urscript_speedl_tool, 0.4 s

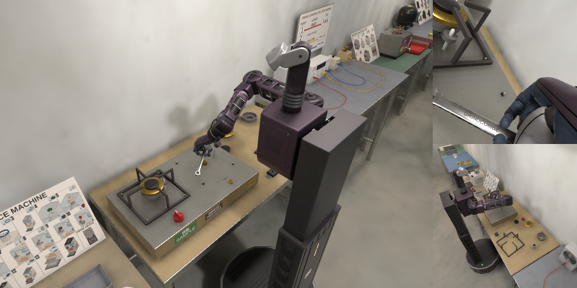R -63 857 1025, 0 100 0, -96 0 28, 4, tips 14 25 92, 16 45 92, 5 38 54, -9 35 49, -18 35 44. Base. Camera 1030, 0 61 79, 100 0 0

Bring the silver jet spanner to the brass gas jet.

speedl(in_tool([0.025, 0.005, 0.003, 0.00, 0.00, -0.03]), a=5)
rq_move(253)
set_thumb([0.000, 0.000, 0.000])
set_index([0.000, 0.000, 0.000])
set_middle([0.000, 0.000, 0.000])
set_ring([0.000, 0.000, 0.000])
set_little([0.000, 0.000, 0.000])
set_base([0.000, 0.000, 0.000])
